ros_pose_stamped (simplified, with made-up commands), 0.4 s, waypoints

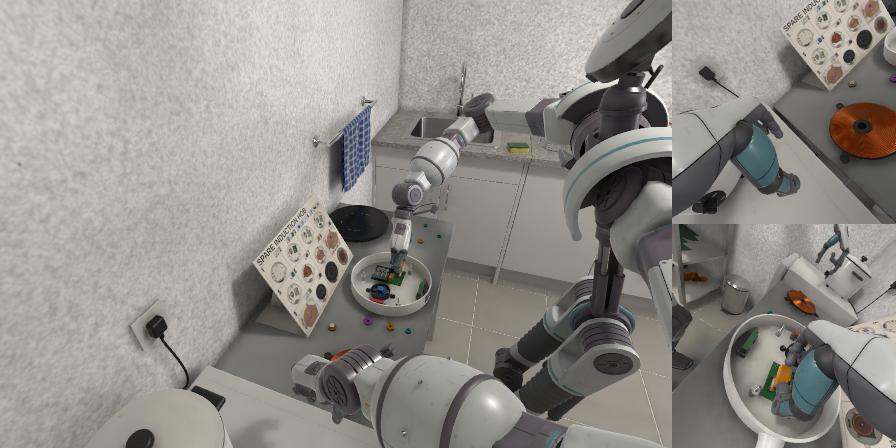R 486 -115 846, 0 0 -100, 5 100 0, 19, tips 24 31 134, 25 84 135, 9 56 79. L 521 501 954, 1 0 -100, -95 31 0, 50, tips 21 -10 153, 21 -106 155, 8 -54 93. Base. Camera 301 879 1702, 33 -76 -56, -93 -37 -4
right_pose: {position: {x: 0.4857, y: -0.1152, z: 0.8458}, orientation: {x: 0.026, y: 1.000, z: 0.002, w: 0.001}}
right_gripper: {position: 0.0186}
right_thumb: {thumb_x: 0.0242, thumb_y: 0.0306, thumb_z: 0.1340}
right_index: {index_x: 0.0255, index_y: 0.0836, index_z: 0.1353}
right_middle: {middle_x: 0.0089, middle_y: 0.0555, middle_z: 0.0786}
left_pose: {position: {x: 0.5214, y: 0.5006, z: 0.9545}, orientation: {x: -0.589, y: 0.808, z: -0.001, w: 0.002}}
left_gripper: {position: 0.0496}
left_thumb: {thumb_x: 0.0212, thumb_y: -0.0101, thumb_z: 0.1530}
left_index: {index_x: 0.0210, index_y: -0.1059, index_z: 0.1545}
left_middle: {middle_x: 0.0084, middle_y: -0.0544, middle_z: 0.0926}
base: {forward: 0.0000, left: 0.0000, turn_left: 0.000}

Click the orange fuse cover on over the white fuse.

right_pose: {position: {x: 0.4856, y: -0.1153, z: 0.8296}, orientation: {x: 0.030, y: 1.000, z: 0.001, w: 0.005}}
right_gripper: {position: 0.0032}
right_thumb: {thumb_x: 0.0238, thumb_y: 0.0366, thumb_z: 0.1314}
right_index: {index_x: 0.0266, index_y: 0.0758, index_z: 0.1324}
right_middle: {middle_x: 0.0090, middle_y: 0.0547, middle_z: 0.0792}
left_pose: {position: {x: 0.5216, y: 0.5005, z: 0.9548}, orientation: {x: -0.589, y: 0.808, z: -0.002, w: 0.003}}
left_gripper: {position: 0.0494}
left_thumb: {thumb_x: 0.0212, thumb_y: -0.0104, thumb_z: 0.1530}
left_index: {index_x: 0.0210, index_y: -0.1061, index_z: 0.1545}
left_middle: {middle_x: 0.0084, middle_y: -0.0540, middle_z: 0.0918}
base: {forward: 0.0000, left: -0.0001, turn_left: 0.000}
